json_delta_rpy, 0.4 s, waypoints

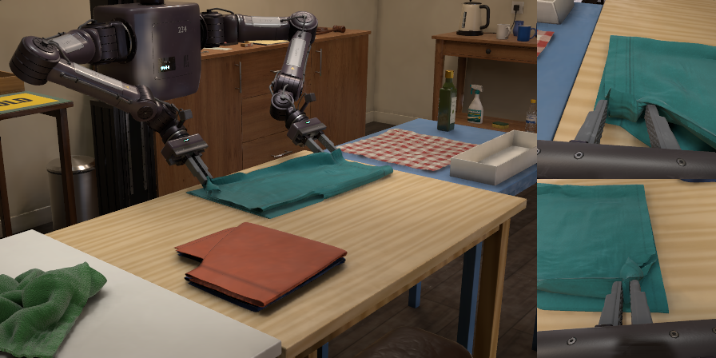R 444 -214 33, 76 -4 -65, -6 -100 0, 9. L 573 162 36, 84 -6 -53, -6 -100 0, 45. Base. Camera 1639 -1479 582, -59 75 -30, 79 61 -1

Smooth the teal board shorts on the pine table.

{"right": {"position": {"x": -25.0, "y": -0.5, "z": 10.0}, "rotation": {"roll": 0.9, "pitch": 8.2, "yaw": 0.0}, "grip": 0.41}, "left": {"position": {"x": -21.1, "y": 2.6, "z": 10.0}, "rotation": {"roll": 0.3, "pitch": 4.5, "yaw": 0.0}}, "base": {"forward": 0.8, "left": 0.0, "turn_left": 0.0}}
